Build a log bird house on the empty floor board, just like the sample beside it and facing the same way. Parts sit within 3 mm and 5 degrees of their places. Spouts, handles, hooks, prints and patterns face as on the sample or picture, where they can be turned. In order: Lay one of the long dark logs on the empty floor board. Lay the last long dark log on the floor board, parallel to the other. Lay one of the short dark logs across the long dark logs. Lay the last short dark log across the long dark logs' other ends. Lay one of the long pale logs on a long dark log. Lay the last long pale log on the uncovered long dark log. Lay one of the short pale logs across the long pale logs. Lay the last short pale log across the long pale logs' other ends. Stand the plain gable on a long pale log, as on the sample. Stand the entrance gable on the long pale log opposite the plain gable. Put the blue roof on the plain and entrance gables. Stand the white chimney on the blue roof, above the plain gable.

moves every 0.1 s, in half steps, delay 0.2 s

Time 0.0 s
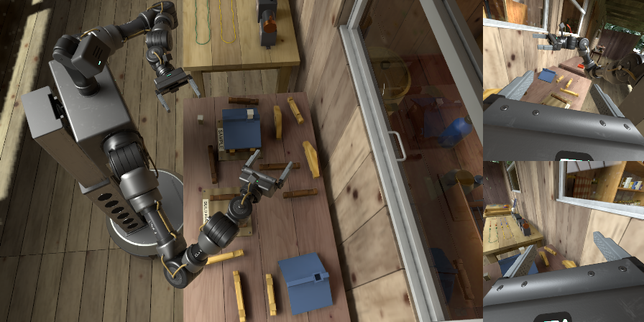C564 R530752379553507585583473451110e456792299 L453754432550507414413504450110e422766554

hold
B496500496
B487500484
B474501468
R490496491 B461502452
L489496489 B450503440
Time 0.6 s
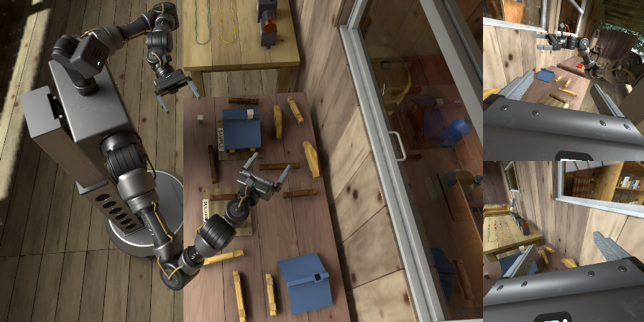C564 R524753371556508582581473448110e446792293 L450754427546507412411503454110e423766549

B442503432
R495496498 B438504427
B438504426
B441504429
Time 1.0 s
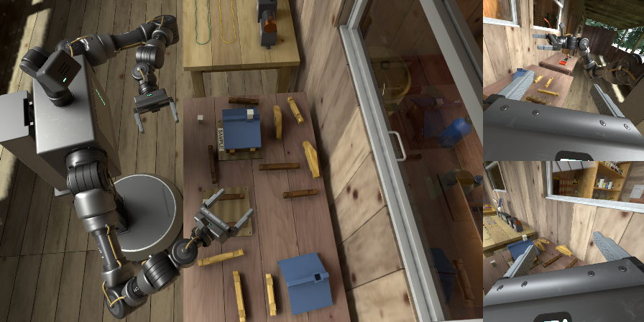C564 R483752328573507568567473431110e399792273 L423754399526507404404504474110e425766528

B445503436
B454503446
R504502505 B465502459
R509502507 B477501473
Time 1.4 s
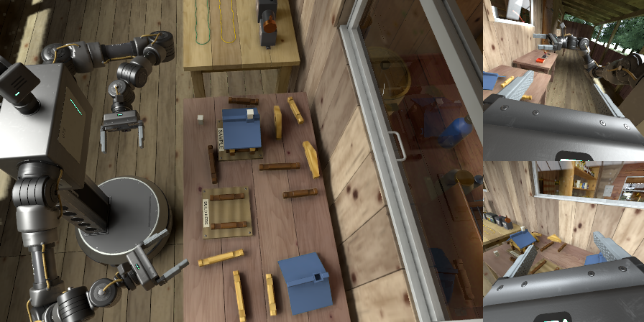C564 R448752303583507556555473421110e349792261 L400753383510507401401504490110e422766507

L508502505 B492501490
R513502506 B507500490
B521500477
R508504499 B535499459
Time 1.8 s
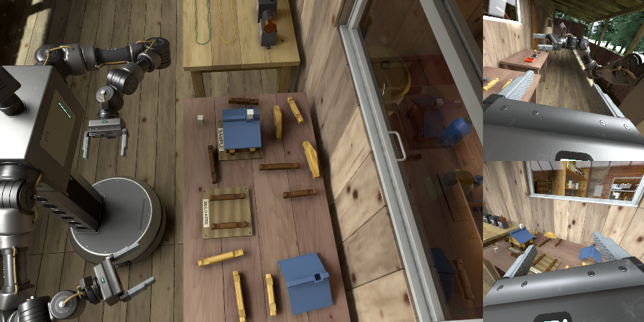C564 R437752297586507551551473418110e336792260 L393753379506507400400504495110e422766502

B546498445
R502504493 L504502492 B556497434
B562496428
B565496425
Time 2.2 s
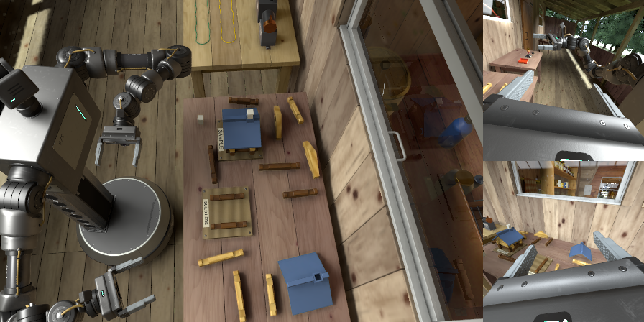C564 R438752280592507539539473412110e333792257 L406754367491507401400504509110e452766484

B565496425
B562496430
B556496436
B546497447
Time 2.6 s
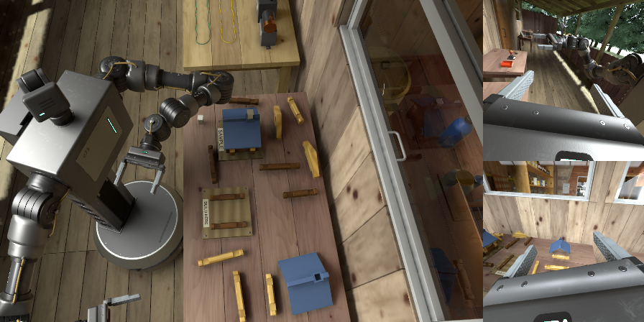C564 R436753254598507519520473406110e327792254 L423754346471507405404504529110e490766452

B533498463
B520499479
R496494508 L495496508 B508499494
R498496507 B501499510
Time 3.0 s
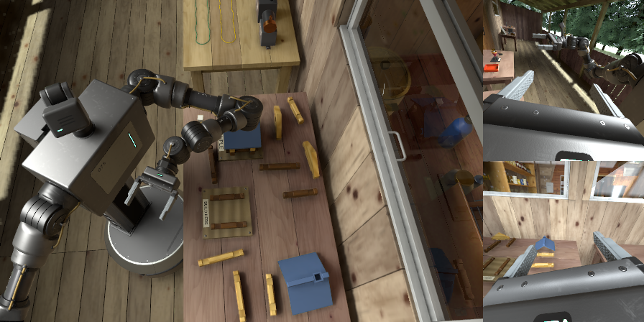C564 R431753239599507507509473404110e323792253 L429754332459507409409504541110e509766429

B499499525
R501498504 L501500504 B499499538
R507500502 B500499551
R507500502 L505500502 B500499562
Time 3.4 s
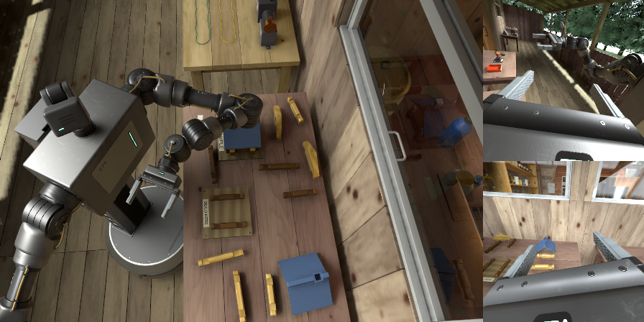C564 R439752243599507513514473405110e332792250 L432754336465507407407504535110e507766437

R503500503 B500499571
R501498504 B500499575
B500499577
B500499578
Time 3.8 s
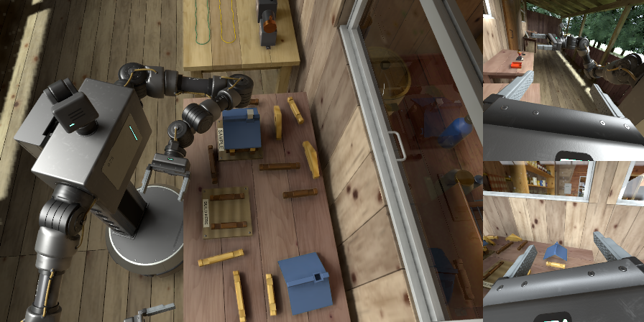C564 R469752260595507532532473409110e361792245 L443754349484507402401504517110e497766463

B500499576
B501499572
B501499563
B500499552
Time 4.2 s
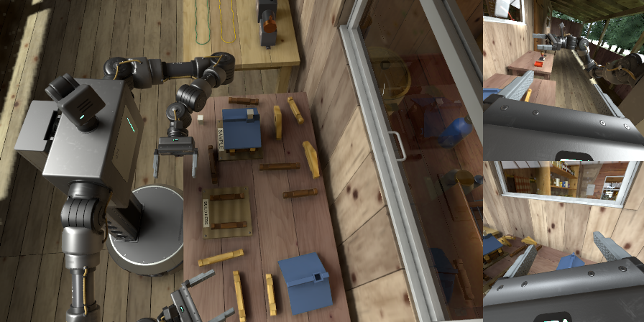C564 R496752284585507551551473419110e394792246 L451754366505507400400504495110e479766488

B500499541
R497500497 B500499527
R496500495 B501499513
hold
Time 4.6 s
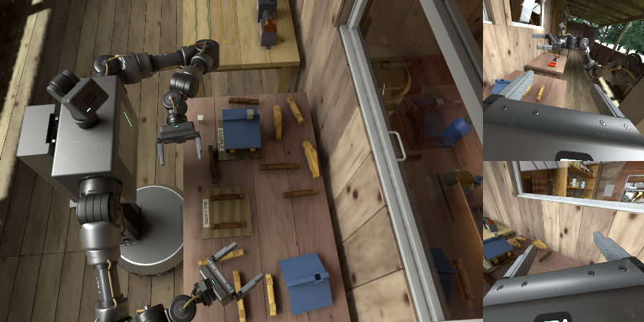C564 R509752301578507562561473426110e412792250 L454754376518507402402504482110e467766501

R499500496
L499500498
hold
hold
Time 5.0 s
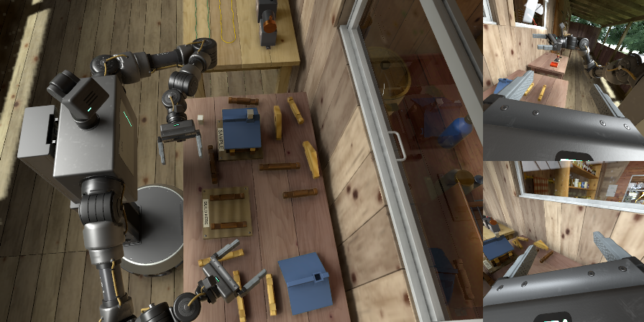C564 R509752301578507562562473426110e413792250 L455754376518507402402504482110e466766502

hold
hold
R496510512499496503460 L510508503503496501460 B500500500
R490522529498492505460 L522518509507490502460
R482540556493486511460 L543536518512482504460
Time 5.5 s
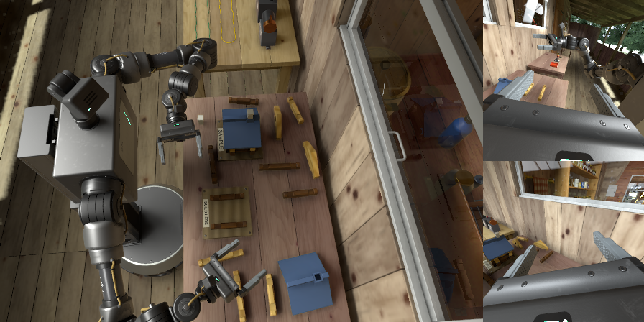C564 R509753301577508563562473427106e413792250 L455754376519508402402504481110e466766502

R476554577491482516460 L558550525517476506460
R472564590490478519469 L568560528520472508460
R469568595488476519500 L571562531522470509500
R469572595486476520500 L573564530521468509500
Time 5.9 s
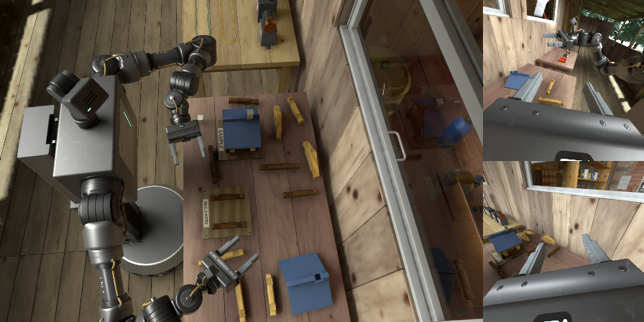C564 R506761313570517569571475434056e414791250 L464762380531517406405503469066e466763504

R469570593486476520500 L573562530521468511500
R467572594485476518500 L574564532519468512500e509456490
R467570594485478516500 L572562533520468514500e512454481
R468570591485478516500e565496520 L570566534518468515500e512462476
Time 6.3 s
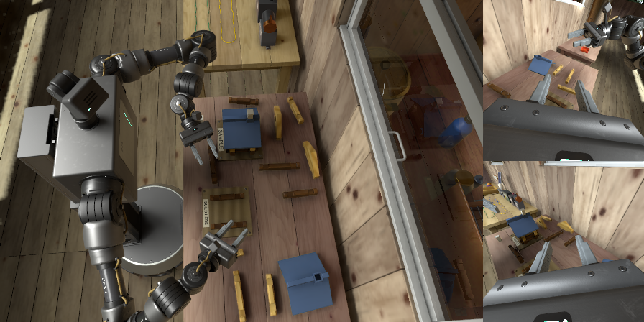C564 R499776333554532578584481449046e420786249 L479775386548533419414503450047e467756504

R468568591483478517500e580514536 L570562534518468515500e516464468
R468570591482478515500 L570564534517468517500e515470467
R469570593481478513500 L570562534517468517500e513474461
R469570593481476513500e592528568 L568564534515468518500e513480461
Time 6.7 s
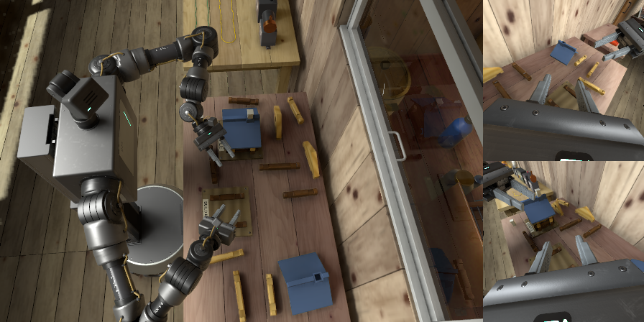C564 R493790351538546580592486464046e435788255 L494788393561547436427502432047e469750499

R468568591481478511500e590514569 L566564535513468519500
R467570589478478510500e589500567 L566564535512468521500
R467570589478480510500e588488570 L566562535512468521500
R469568588480480510500e582490576 L566560533511468519500
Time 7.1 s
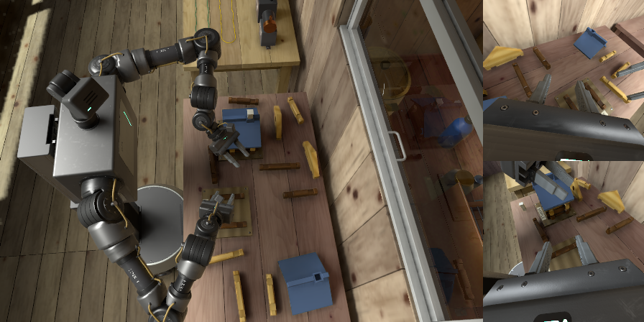C564 R485807373519561577598491483046e454792269 L510803401566563458446501416047e472748491

R469570588479480508500e579492586 L566564533510468520500
R468570587479480508500e576488593 L563564532508468522500
R468570587479480506500e570488602 L564564534508468522500
R470570586479482506500e561492607 L563562532506468521500
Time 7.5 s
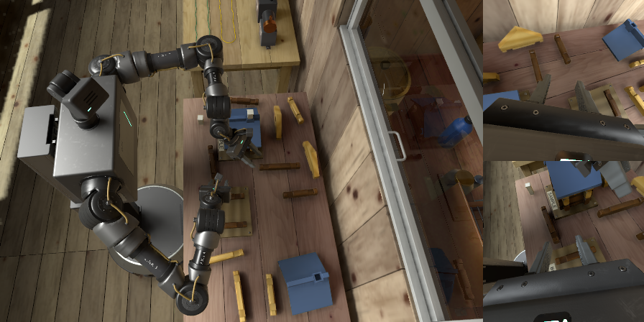C564 R480819389506571570600495496046e470790286 L522814406563573476464500407047e474751483

R471570583480482503500e552494611 L563562532504470522500
R474564574482484503500e535506606 L563564532502470523500
R478556562485488501500 L562566530502470523500
R486542544491494499500 L558564525503472518500
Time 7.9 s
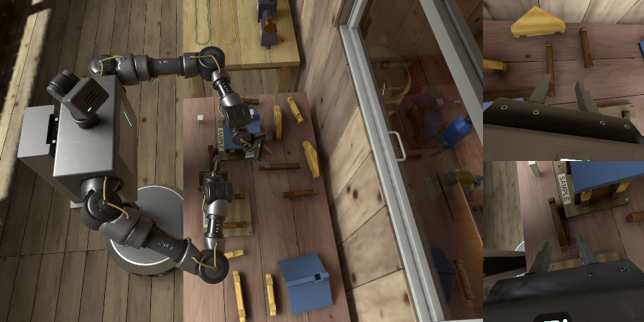C564 R474835408494581558599500511046e481789308 L537829414552585493488500401047e475756473

R492528524496496500500 L550560520501476515500
R497514510 L534544511499486509500
L521528505500494504500
L510512503
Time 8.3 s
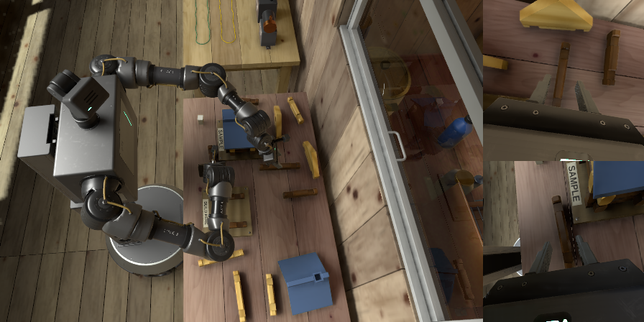C564 R472842414492584554599500515046e481792317 L547841418542591502505500400047e475762458

L503504501
hold
hold
hold
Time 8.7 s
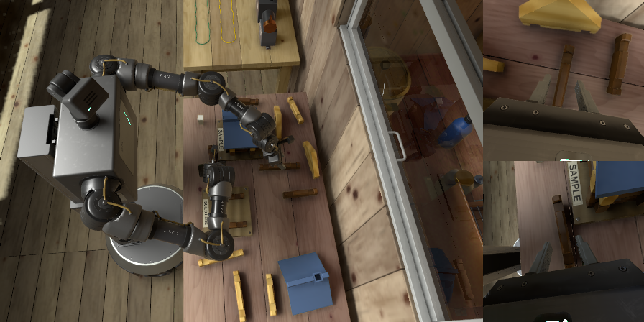C564 R472842414492584554599500515046e481793317 L548842419542591502505500400047e475763456

R498514507 L500500500
R497532516
R496548523
R496552525500502500500
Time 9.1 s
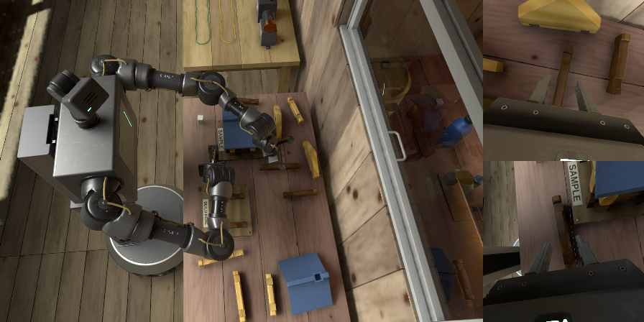C564 R472844415492584554599500515046e481795319 L548842419542591502505500400047e475763456

R497542520
R499528513
R500512506
hold
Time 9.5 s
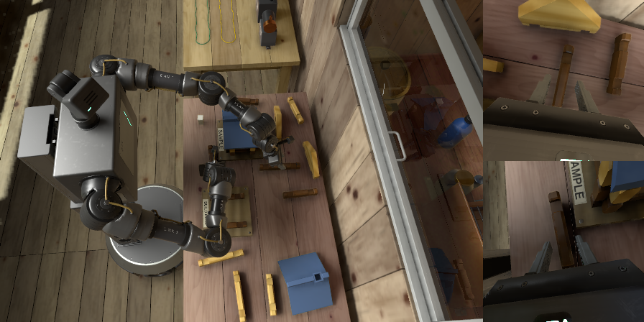C564 R471853420492584554599500514046e478800322 L548842419542591502505500400047e475763456

hold
R498498501500500500460
R500498500500500500460
R500500500500500500460
R500500500500500500469
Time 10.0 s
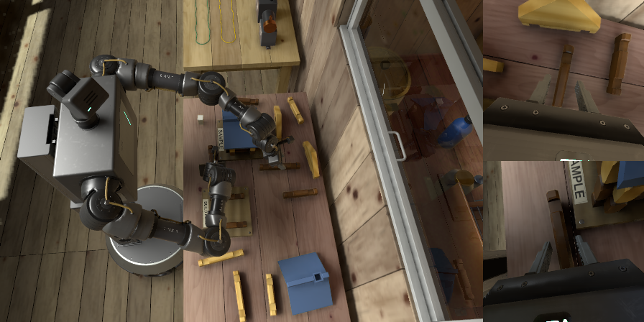C564 R471854420492584554599500514038e478800322 L548842419542591502505500400047e475763456

hold
hold
R500498500
R497486499
R497466497
